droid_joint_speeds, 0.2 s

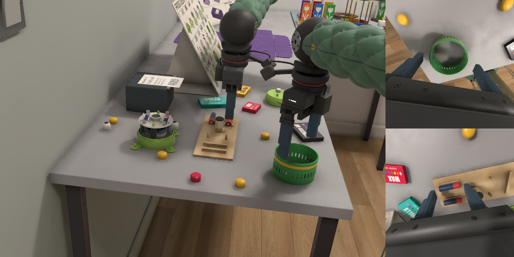R joints 84 41 -94 111 -98 84 82, 708 -108 46, 0 0 -100, 19 98 0, 60. L joints 91 45 -99 126 84 -83 38, 598 118 77, 0 0 -100, -69 -72 0, 108. Torso joints 610. Camera 862 858 474, -6 -89 -45, -100 4 4

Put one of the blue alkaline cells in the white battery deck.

[-0.07, -0.01, -0.03, -0.03, -0.07, -0.05, 0.03, 0.46, 0.00, 0.00, 0.00, 0.00, 0.00, 0.00, 0.00, 0.02, 0.000]
